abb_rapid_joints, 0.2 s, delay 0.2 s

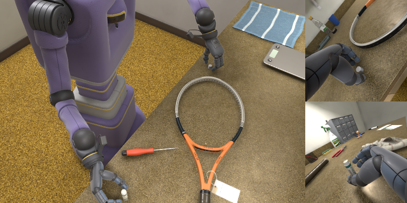R joints 3 15 43 103 6 -38 78, 440 -645 29, 91 -8 -41, -5 -100 6, 35, tips 16 15 106, 26 65 107, 7 65 107. L joints 84 13 -92 71 -116 49 -150, 604 -3 22, 0 0 -100, -81 59 0, 35, tips 17 -14 106, 26 -65 107, 7 -65 107. Torso joints 367. Camera 606 -848 777, -19 59 -78, 95 30 0
T_ROB_R: MoveAbsJ [3.1,14.5,43.4,103.5,6.3,-38.3,78.3], vmax, fine, tool0;
T_ROB_R: g_MoveTo 34.5;
T_ROB_R: Set_thumb [16.4,15.2,106.1];
T_ROB_R: Set_index [26.3,65.3,106.6];
T_ROB_R: Set_middle [7.2,65.3,106.6];
T_ROB_L: MoveAbsJ [84.4,13.1,-91.8,70.9,-115.8,49.2,-150.0], vmax, fine, tool0;
T_ROB_L: g_MoveTo 35.3;
T_ROB_L: Set_thumb [16.9,-14.4,105.6];
T_ROB_L: Set_index [26.3,-65.3,106.7];
T_ROB_L: Set_middle [7.2,-65.3,106.7];
Set_torso [366.6];

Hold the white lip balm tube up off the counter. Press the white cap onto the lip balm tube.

T_ROB_R: MoveAbsJ [4.6,14.5,42.9,101.6,5.3,-37.5,78.2], vmax, fine, tool0;
T_ROB_R: g_MoveTo 20.5;
T_ROB_R: Set_thumb [16.5,22.8,106.1];
T_ROB_R: Set_index [26.3,57.3,106.6];
T_ROB_R: Set_middle [7.2,57.3,106.6];
T_ROB_L: MoveAbsJ [83.8,12.9,-92.1,70.5,-116.4,48.5,-149.9], vmax, fine, tool0;
T_ROB_L: g_MoveTo 22.4;
T_ROB_L: Set_thumb [17.0,-20.4,105.6];
T_ROB_L: Set_index [26.3,-57.2,106.7];
T_ROB_L: Set_middle [7.2,-57.2,106.7];
